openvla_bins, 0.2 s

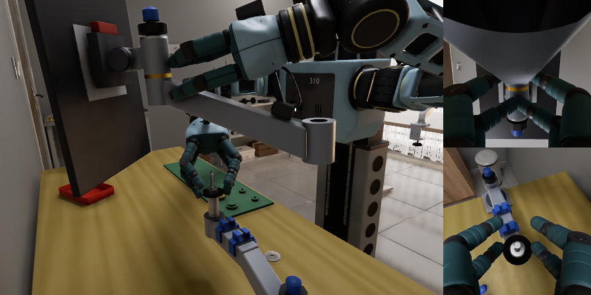R -15 66 519, 14 85 -51, -99 8 -14, 31, tips 19 -24 131, 19 23 131, -19 25 131, -19 -25 131. L -53 -91 376, -92 25 30, -24 26 -94, 25, tips 20 20 129, 19 -21 131, -19 -5 124, -19 5 124. Base. Camera 1180, -4 -96 -27

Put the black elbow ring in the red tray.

128 114 124 128 128 128 72 128 128 128 128 128 128 128 128 128 128 128 128 128 128 128 128 128 128 23 128 128 128 128 128 128 128 128 128 128 128 128 128 128 128
